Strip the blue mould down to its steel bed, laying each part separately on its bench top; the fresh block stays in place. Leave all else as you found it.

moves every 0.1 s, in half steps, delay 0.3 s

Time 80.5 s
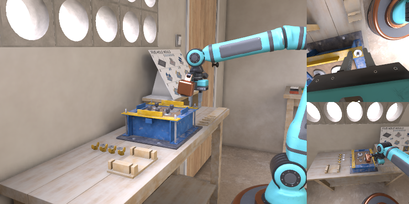C511 R550570564500600500589500454032

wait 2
R502490499
R502478499
R502460499
R502446499
R493438492
R483436483
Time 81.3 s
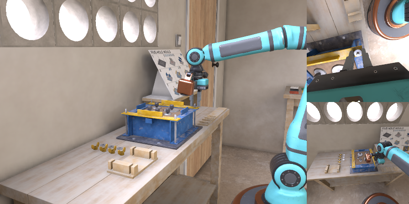C511 R550568564500600500589500454023

R457450463500502500500
R435466443500504500500
R415482425500506500500
R404490416500510500500
R400494411498512501500
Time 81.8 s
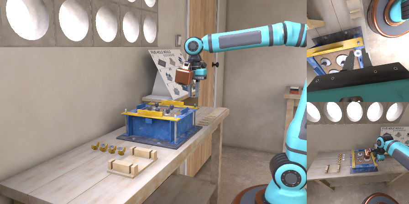C511 R545556560500600500588500453023

R399496410498516501500
R399498410498518501500
R399500410498520501500
R400506411500522503500
R400514414500524503500
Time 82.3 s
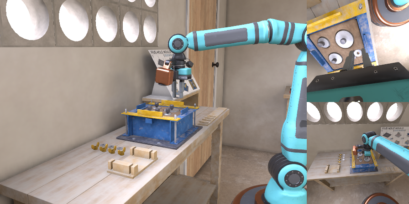C511 R525555542501600500584500446023

R402528416498524501500
R404540416498524501500
R408554421500524500500
R414564424500526500500
R420576431498526501500
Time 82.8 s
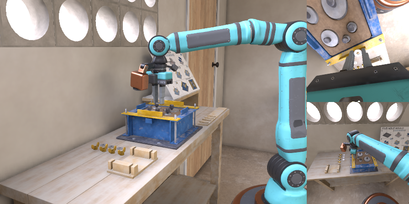C511 R503558523500600500574500432023

R424584433498526501500
R431592441498526501500
R436598444498524501500
R448600455500524503500
R463594466500522503500
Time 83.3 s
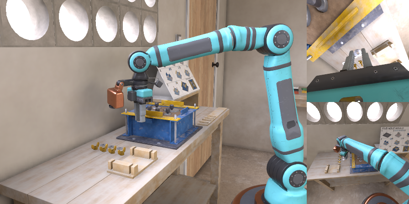C511 R486571508501600500561500421022

R480578480
R491558492500508500500
R499538498
R501524502
R503512500
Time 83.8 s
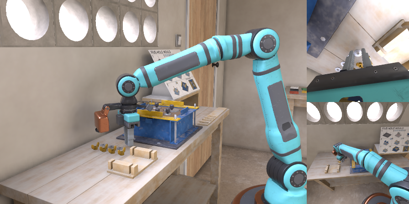C511 R476592498500600500547500412022

hold
hold
hold
R501498502500500500510
hold
hold
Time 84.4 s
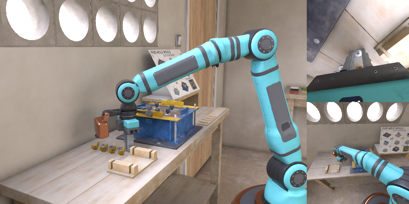C511 R475598498500600500546500411023

hold
R503490503500502500500
R504476505500504500500
R508448509498512501500
R513418518498524501500
R521396527500536500491
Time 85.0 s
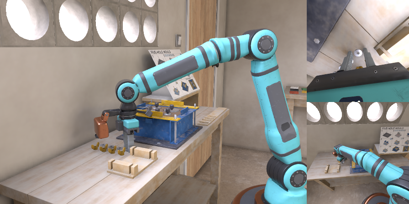C511 R475598498501600500545500411033

R525386532500544500500
R530390538500546500500
R536404545500546500500
R544416554500546500500
R551430562502546499500
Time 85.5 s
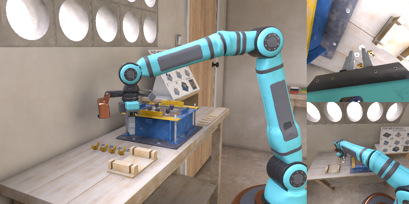C511 R478579503500600500524500403024

R553436565502546499500
R552446564502546499500
R549456561501546502500
R544468554501546502500
R536484545500544500500
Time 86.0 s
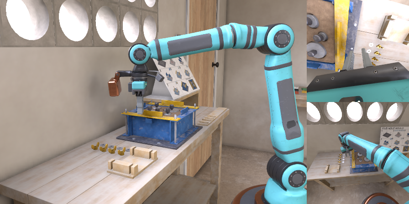C511 R487564513500600500493500400024

R525506532500538500500
R517530520500530500500
R509550508502518499500
R505552503
R503544500
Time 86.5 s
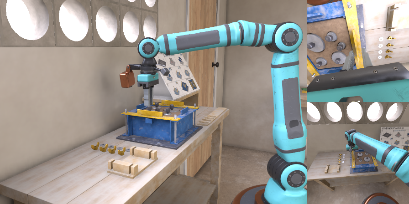C511 R495560525500600500459500409024

R503528500
hold
hold
hold
hold
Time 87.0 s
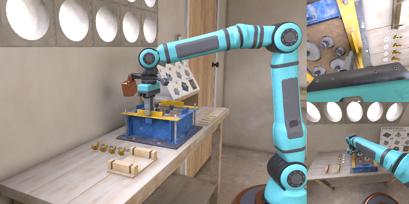C511 R496569525501600500454500411024

R501496502498502501476
hold
hold
R503498500500500500500
hold
hold
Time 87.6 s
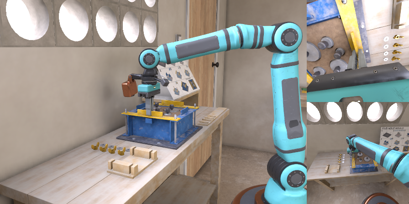C511 R496569525500600500453500412005

R503492500
R501484502
R501466502
R501446502
R502434499
R499428496
R490442479
R476466457
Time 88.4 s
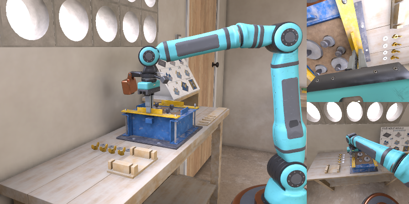C511 R496567525500600500453500412005

R462492428
R448506405
R442512389
R438516382
R437518380
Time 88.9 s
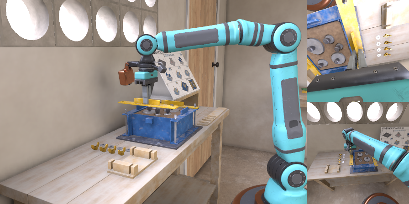C511 R492556519500600500453500412005

R437520380
R438522382
R438526382
R439530383
R439536383
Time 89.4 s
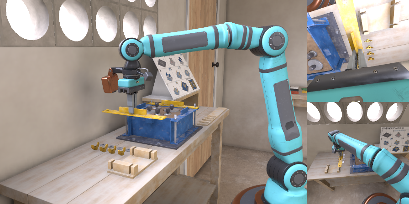C511 R479561494500600500453501412005

R439540386
R441546388
R443554393
R447564398
R457574416
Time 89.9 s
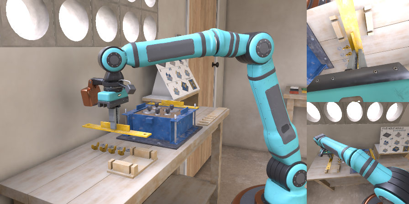C511 R465568468500600500453500412005

R470586444
R485584470
R494570490
R500550497
R503530500
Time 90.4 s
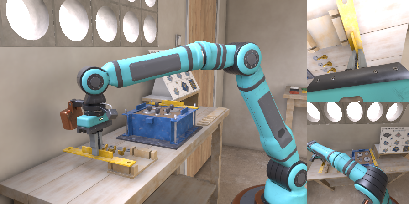C511 R455584448501600500453500412005

R503516503
R503504503
hold
hold
hold
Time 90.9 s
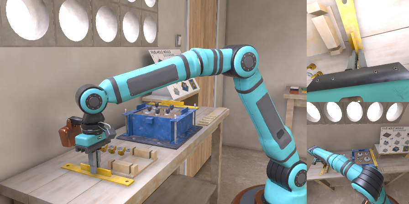C511 R454596446500600500453500412005

R501498502500500500518
hold
hold
hold
R503490500
R503474500
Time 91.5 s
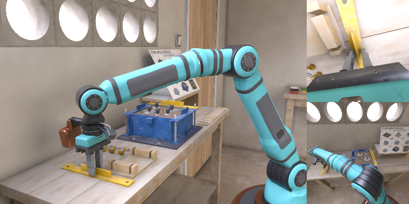C511 R454596446500600500453500412023

R504448502
R507418508
R514404525
R527404550
R542418577
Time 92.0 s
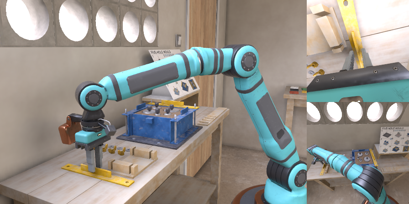C511 R454592446500600500453500412023

R555432595
R561444605
R564452611
R564458614
R565460616
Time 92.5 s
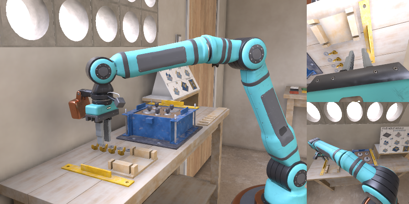C511 R460575457500600500453500412023

R566462617
R566464617
R566466617
R565466616
R565468616
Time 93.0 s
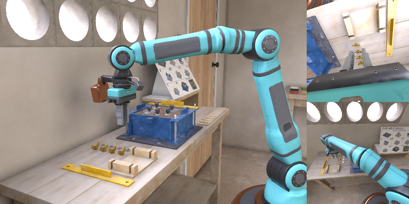C511 R474566484500600499453500412023

R566470617
R566472617
R566472617
R566476617
R567478619
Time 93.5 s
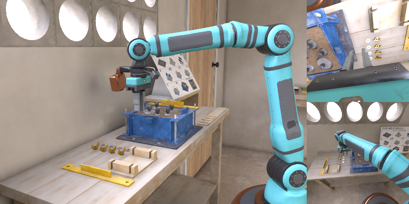C511 R487559510500600499453500412023

R567482619
R566486620
R566492620
R566498620
R567500619
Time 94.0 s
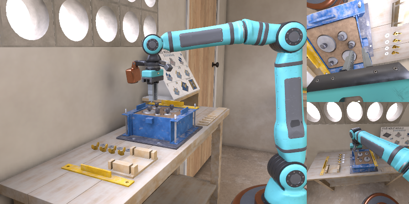C511 R501555535500600499453499412023

R567502619
R566502617
R562504613
R554512593
R539530567
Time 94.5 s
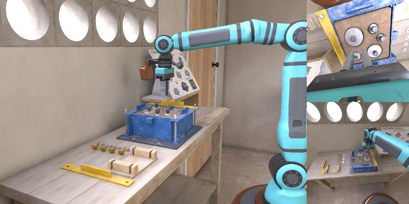C511 R514555561500600499453499412023

R523548539
R510562518
R504558505
R503546500
R502528499
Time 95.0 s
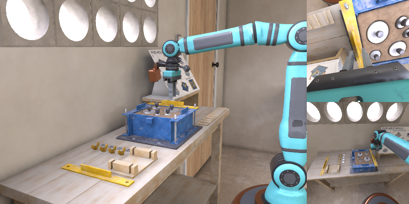C511 R523561577500600499453500412023

hold
hold
hold
hold
hold
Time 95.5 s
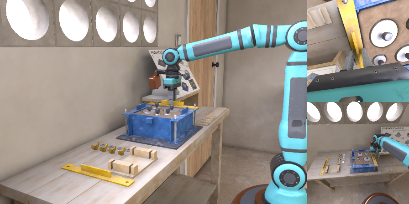C511 R523569578500600500453500412023

hold
R502498499
hold
hold
R502498499500500500476
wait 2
R502498499
R502494499
R502484499
R502468499
R502450499
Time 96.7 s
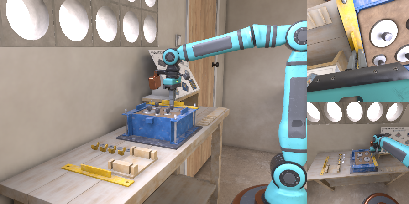C511 R523569577500600500453500412005

R502426499501498502500
R503398500501496502500
R508380503501488502500
R516376510500478500500
R531392521500470500500
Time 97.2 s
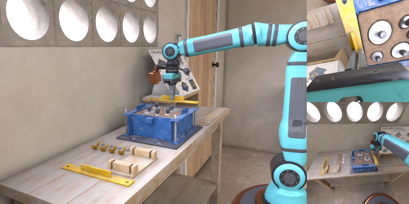C511 R523561577500600500454500411005

R548414535500462500500
R569440549500458500500
R582462562500454500500
R590482571500454500500
R595496580500454500500
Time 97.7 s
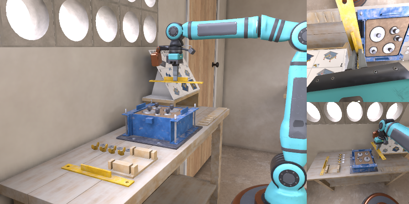C511 R529539582500600500472500404005

R593510587500456500500
R589520592500456500500
R583530597502456499500
R576540601502454499500
R570546603502454499500
